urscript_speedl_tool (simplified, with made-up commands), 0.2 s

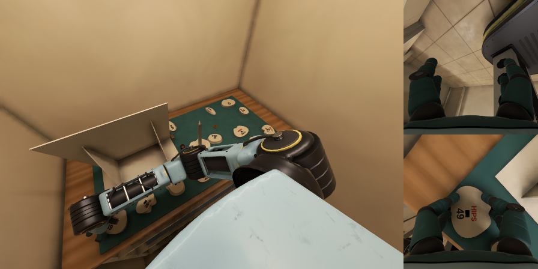R -352 593 78, -33 94 8, 24 0 97, 36, tips 19 -26 130, 19 25 130, -19 47 131, -19 -46 131. L -108 974 -374, 39 90 -20, 8 19 98, 112, tips 19 66 131, 19 -66 131, -19 -66 131, -19 66 131. Base. Head -46 50. Camera 1479, 0 77 64, 100 0 0

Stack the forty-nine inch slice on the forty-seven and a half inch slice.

right: speedl(in_tool([0.003, -0.005, 0.000, 0.15, 0.04, -0.45]), a=5)
right: rq_move(175)
right: set_thumb([0.000, 0.000, 0.000])
right: set_index([0.000, 0.000, 0.000])
right: set_middle([0.000, 0.000, 0.000])
right: set_ring([0.000, 0.000, 0.000])
left: speedl(in_tool([0.000, 0.000, 0.000, 0.00, 0.00, 0.00]), a=5)
left: rq_move(0)
left: set_thumb([0.000, 0.000, 0.000])
left: set_index([0.000, 0.000, 0.000])
left: set_middle([0.000, 0.000, 0.000])
left: set_ring([0.000, 0.000, 0.000])
set_base([0.000, 0.000, 0.00])
set_head([0.00, 0.00])
